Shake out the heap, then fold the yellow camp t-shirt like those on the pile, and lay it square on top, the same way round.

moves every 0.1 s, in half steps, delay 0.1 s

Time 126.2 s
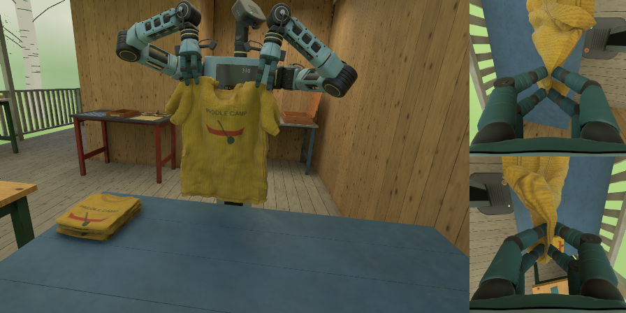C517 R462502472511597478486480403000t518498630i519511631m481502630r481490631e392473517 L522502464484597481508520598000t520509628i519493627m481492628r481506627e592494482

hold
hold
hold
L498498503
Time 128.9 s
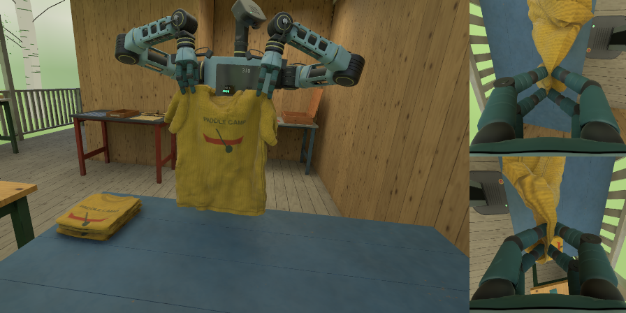C517 R460507468511597478485479403000t518498630i519511631m481502630r481490631e390476518 L523507460484597481509520598000t520509628i519493627m481492628r481506627e600485488

R502496518 L502496518
hold
hold
hold
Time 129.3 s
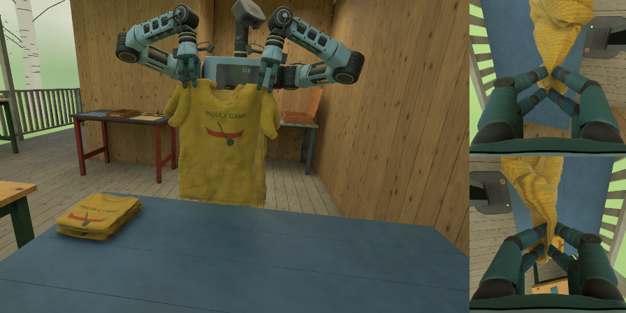C517 R460505471511597477486479403000t518498630i519511631m481502630r481490631e390474519 L523505464484597481509520598000t520509628i519493627m481492628r481506627e600483488

hold
hold
hold
hold
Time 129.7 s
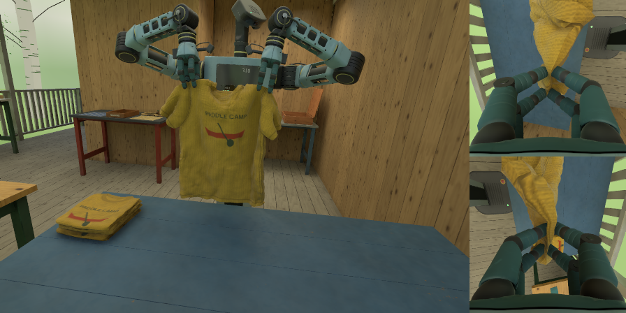C517 R460505471511597478486479403000t518498630i519511631m481502630r481490631e390474519 L523505463484597481509520598000t520509628i519493627m481492628r481506627e600483488

hold
R503500500
hold
R502498501
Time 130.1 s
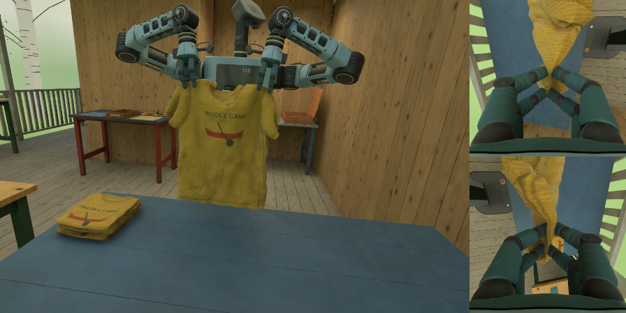C517 R460505470511597478486479403000t518498630i519511631m481502630r481490631e390474519 L523505463484597481509520598000t520509628i519493627m481492628r481506627e600483488

hold
L499498504
hold
hold
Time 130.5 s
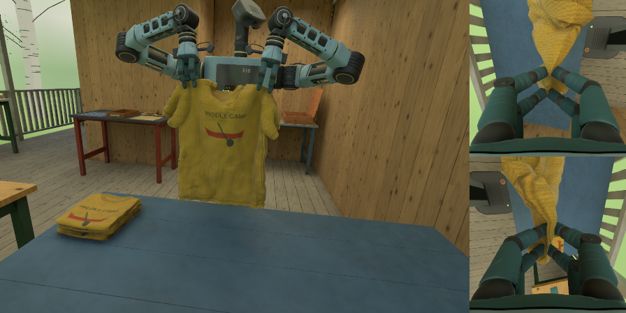C517 R460505470511597478486479403000t518498630i519511631m481502630r481490631e390474518 L523505463484597481509520598000t520509628i519493627m481492628r481506627e600483488

hold
hold
hold
hold
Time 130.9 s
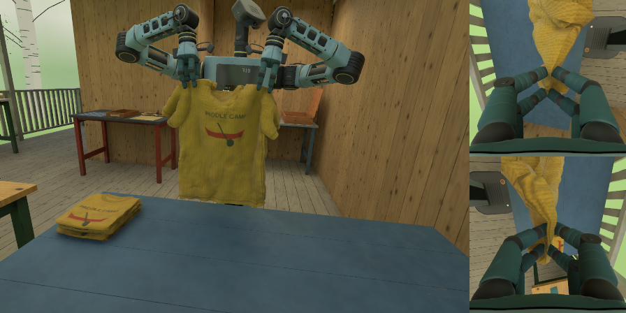C517 R460505470511597478486479403000t518498630i519511631m481502630r481490631e390474518 L523505463484597481509520598000t520509628i519493627m481492628r481506627e600483488

hold
hold
hold
hold
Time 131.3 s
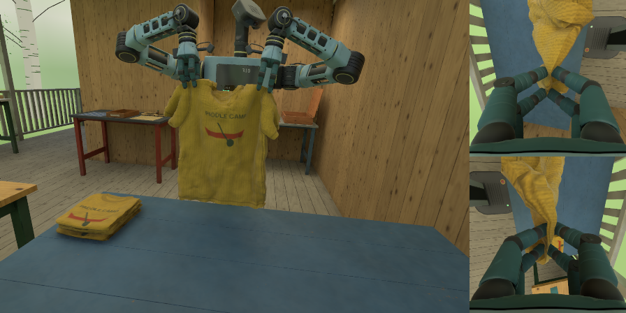C517 R460505470511597478486479403000t518498630i519511631m481502630r481490631e390474518 L523505463484597481509520598000t520509628i519493627m481492628r481506627e600483488

hold
hold
hold
hold
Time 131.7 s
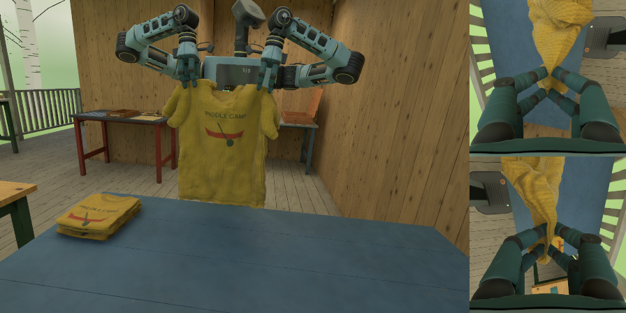C517 R460505470511597478486479403000t518498630i519511631m481502630r481490631e390474518 L523505463484597481509520598000t520509628i519493627m481492628r481506627e600483488

hold
hold
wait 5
B497500500
B487500500
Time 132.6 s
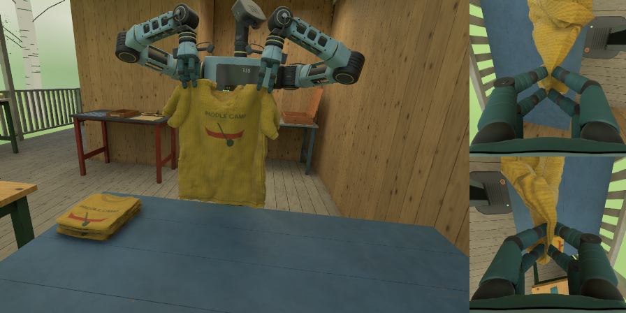C517 R460505470511597478486479403000t518498630i519511631m481502630r481490631e390474518 L523505463484597481509520598000t520509628i519493627m481492628r481506627e600483488

B473500500
B459500500
B449500500
B443500500
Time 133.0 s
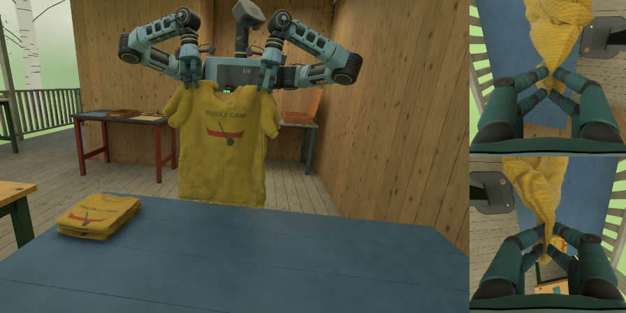C517 R461505479511597478486480403000t518498630i519511631m481502630r481490631e391474529 L524505472484597482509520598000t520509628i519493627m481492628r481506627e601483499

B442500500
B446500500
B455500500
B466500500
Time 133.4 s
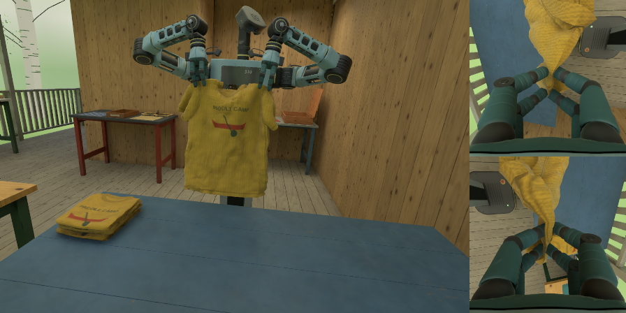C517 R464504507511597477486479403000t518498630i519511631m481502630r481490631e395474554 L527504500484597481509521597000t520509628i519493627m481492628r481506627e604483524

B480500500
hold
hold
hold
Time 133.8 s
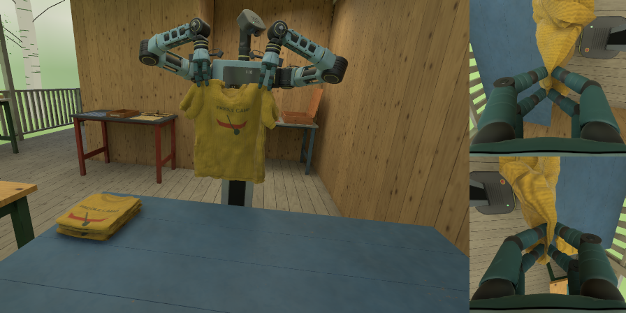C517 R466504517511597477486479403000t518498630i519511631m481502630r481490631e396474564 L528504510484597481509521597000t520509628i519493627m481492628r481506627e605483534

hold
hold
hold
hold
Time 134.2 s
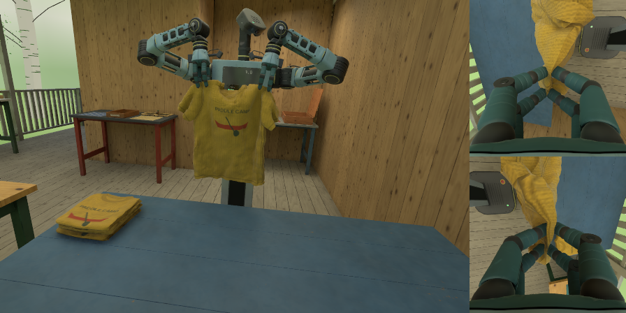C517 R465505514511597478486480403000t518498630i519511631m481502630r481490631e396474563 L528505507484597482509520598000t520509628i519493627m481492628r481506627e605483533

hold
hold
hold
hold
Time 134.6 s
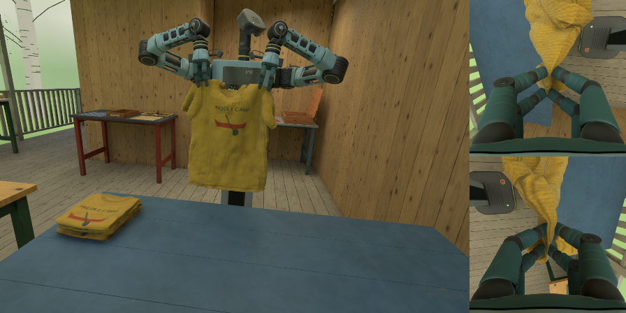C517 R465505515511597478486479403000t518498630i519511631m481502630r481490631e396474563 L528505508484597481509520598000t520509628i519493627m481492628r481506627e605483533

hold
hold
hold
hold
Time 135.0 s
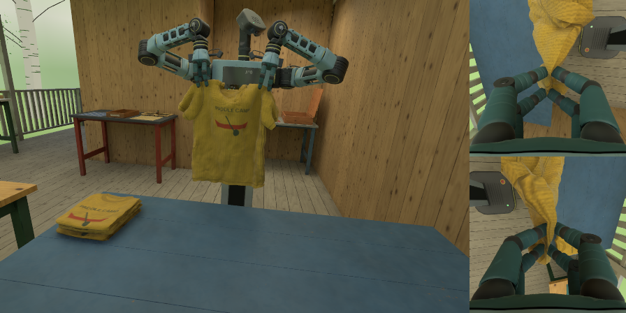C517 R465505516511597478486479403000t518498630i519511631m481502630r481490631e396474563 L528505509484597481509520598000t520509628i519493627m481492628r481506627e605483533

hold
R500504503 L499504502
R500514503e501514498 L500514503e498516499
R500524503e501528498 L500526503e498528499
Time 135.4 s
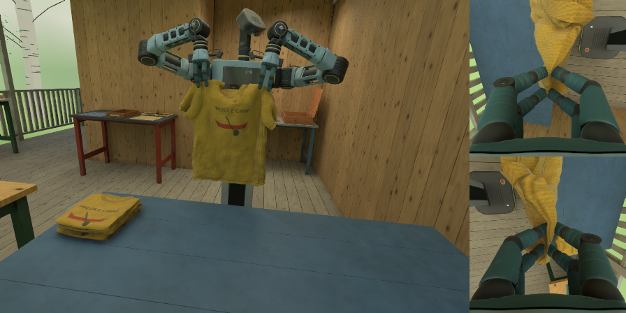C517 R465505515511597478486479403000t518498630i519511631m481502630r481490631e396474563 L528505508484597481509520598000t520509628i519493627m481492628r481506627e605483533

R500536503e501540498 L500536503e498540499
R500546503e501546498 L500546503e500546500
R500556503e498552499 L500556503e502552501
R499556502e498554499 L500556503e502554501
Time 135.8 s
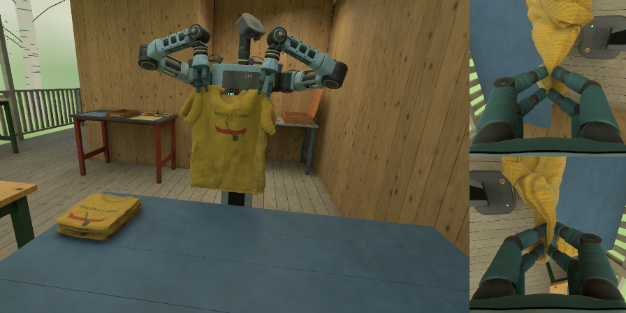C517 R465511515511597478486479403000t518498630i519511631m481502630r481490631e396480563 L528511508484597481509520598000t520509628i519493627m481492628r481506627e605489533

R500554503e500552500 L500554503e500554500
R500550503e501552498 L500550503e498552499
R500550503e501552498 L500550503e498552499
R500550503e501552498 L500550503e498552499
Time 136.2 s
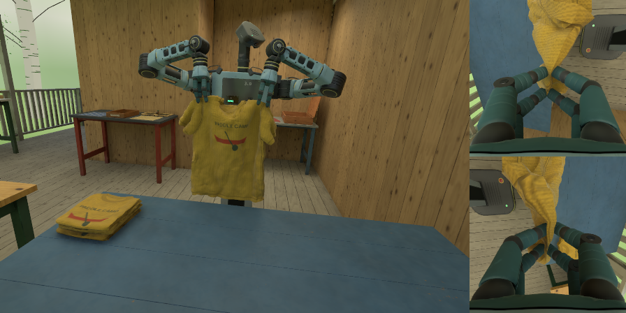C517 R465522515511597478486479403000t518498630i519511631m481502630r481490631e395490563 L528522508484597481509520598000t520509628i519493627m481492628r481506627e605499533

R500550503e501552498 L500550503e498552499
R500550503e501552498 L500550503e498552499
R499548502e501552498 L500548503e498550499
R499548502e501552498 L500550503e498550499
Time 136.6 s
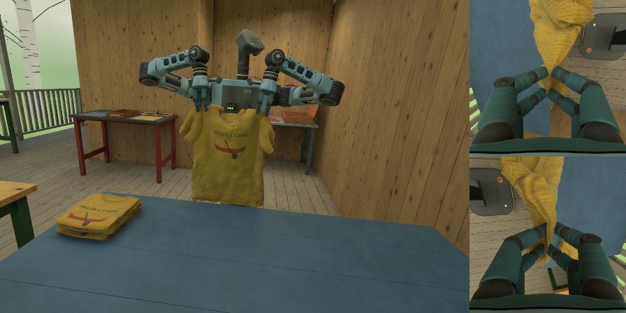C517 R465531515511597478486479403000t518498630i519511631m481502630r481490631e395499563 L528531508484597481509520598000t520509628i519493627m481492628r481506627e605508533

R500550503e501550498 L500550503e498550499
R500548503e501548498 L500548503e498550499
R500544503e501546498 L500544503e498548499
R500544503e501546498 L500544503e498546499
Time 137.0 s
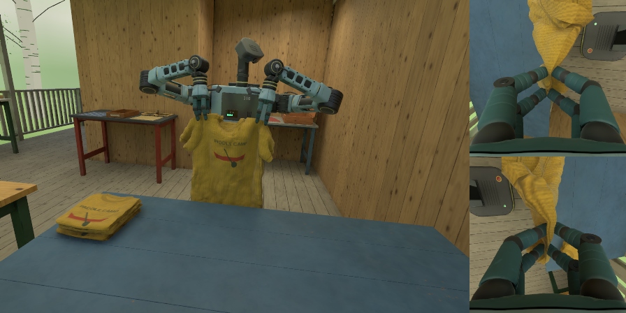C517 R465540515511597478486479403000t518498630i519511631m481502630r481490631e395508563 L528540508484597481509520598000t520509628i519493627m481492628r481506627e606517533

R500546503e501546498 L500544503e498546499
R500544503e501546498 L500542503e498544499
R500544503e501546498 L500544503e498546499
R500542503e501546498 L500542503e498544499
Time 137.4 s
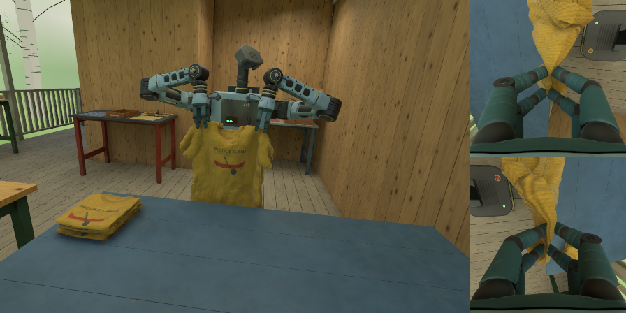C517 R465548515511597478486479403000t518498630i519511631m481502630r481490631e395517563 L528548508484597481509520598000t520509628i519493627m481492628r481506627e605525533

R500544503e501546498 L500544503e498546499
R500542503e501544498 L500542503e498544499
R500542503e501544498 L500542503e498544499
R499536502e503542500 L500538503e498542499
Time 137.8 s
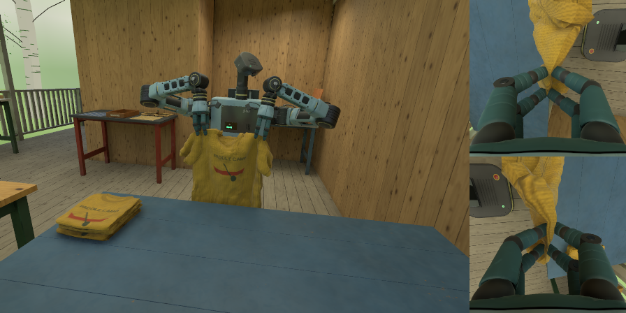C517 R465556515511597478486479403000t518498630i519511631m481502630r481490631e395525563 L528556508484597481509520598000t520509628i519493627m481492628r481506627e605533533

R499528502e503538500 L500530503e496536499
R500516503 Le498526499
L499506502
hold
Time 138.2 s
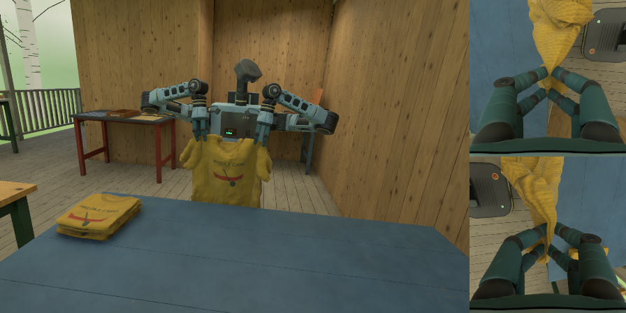C517 R465562515511597478485479403000t518498630i519511631m481502630r481490631e396531563 L528562508484597481509520598000t520509628i519493627m481492628r481506627e605540533

hold
hold
hold
hold
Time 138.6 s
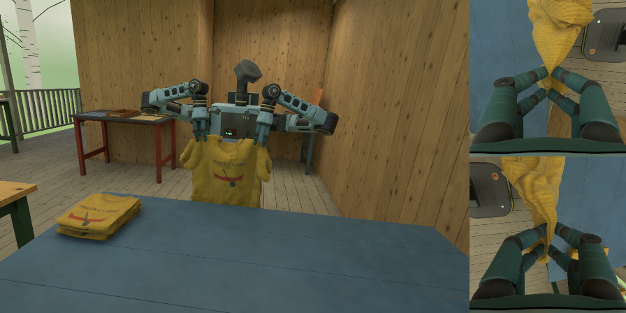C517 R465562515511597478486479403000t518498630i519511631m481502630r481490631e396532563 L528562508484597481509520598000t520509628i519493627m481492628r481506627e605540533

hold
hold
hold
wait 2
B504500500
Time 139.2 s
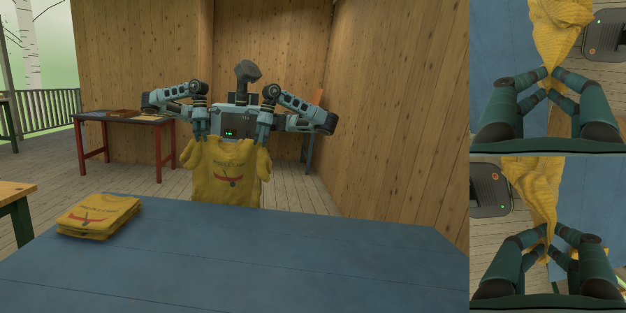C517 R465562515511597478486479403000t518498630i519511631m481502630r481490631e396532563 L528562508484597481509520598000t520509628i519493627m481492628r481506627e605540533

B512500500
B522500500
B531499500
L501502496 B540499500
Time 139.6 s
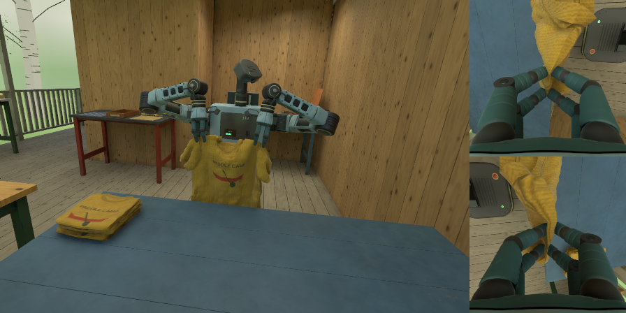C517 R465562510511597477486479403000t518498630i519511631m481502630r481490631e395532558 L527562502484597481509521597000t520509628i519493627m481492628r481506627e604540528

B546499500
B550499499
B552499499
B553499500
